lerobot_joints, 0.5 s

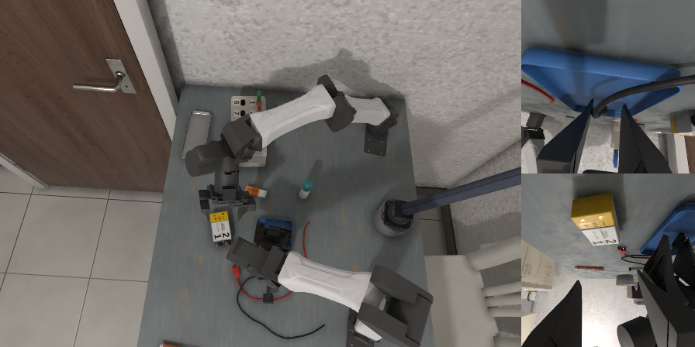R joints 38 54 38 60 49 -63, 461 115 101, -12 74 -67, -94 -30 -16, 75. L joints 15 4 129 32 49 -69, 330 146 18, 2 -68 -74, 100 2 1, 38. Camera 351 350 988, 4 -39 -92, -98 -19 4
{"right_j1.pos": 37.9, "right_j2.pos": 54.1, "right_j3.pos": 37.7, "right_j4.pos": 59.8, "right_j5.pos": 49.1, "right_j6.pos": -62.8, "right_grip.pos": 100, "left_j1.pos": 15.0, "left_j2.pos": 3.9, "left_j3.pos": 129.3, "left_j4.pos": 32.1, "left_j5.pos": 49.5, "left_j6.pos": -68.7, "left_grip.pos": 51}

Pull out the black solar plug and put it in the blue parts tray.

{"right_j1.pos": 37.8, "right_j2.pos": 54.1, "right_j3.pos": 37.7, "right_j4.pos": 59.8, "right_j5.pos": 49.1, "right_j6.pos": -62.8, "right_grip.pos": 100, "left_j1.pos": 6.4, "left_j2.pos": -1.3, "left_j3.pos": 118.4, "left_j4.pos": 57.0, "left_j5.pos": 48.7, "left_j6.pos": -80.3, "left_grip.pos": 51}
